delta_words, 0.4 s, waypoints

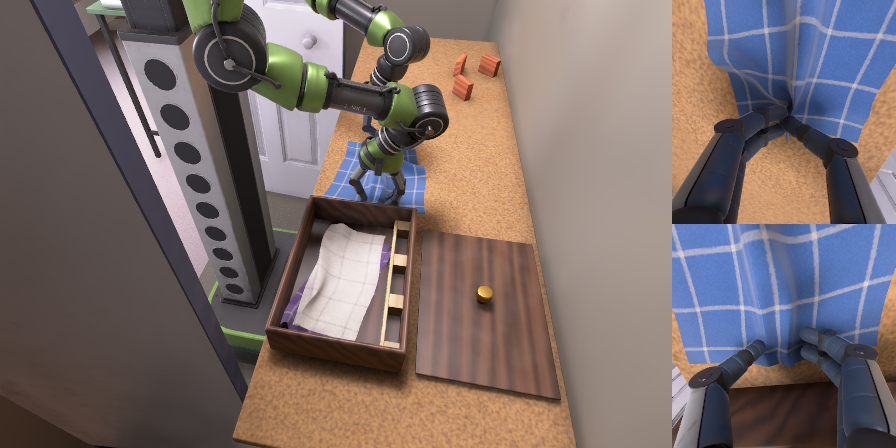R 89 614 640, 0 100 0, 98 0 -19, 38, tips 0 -29 146, 12 26 147, -12 26 147. L 121 587 820, 20 98 -4, -96 20 19, 0, tips 0 6 143, 12 -5 145, -12 -5 145. Base. Camera 1451, 0 74 67, 100 0 0

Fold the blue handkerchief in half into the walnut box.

R right 1 down 2 tipaway 0 close 12t500506499i500494499m500495499 L left 1 up 1 tipaway 0 open 1t500491496i500507497m500509496 B500500500
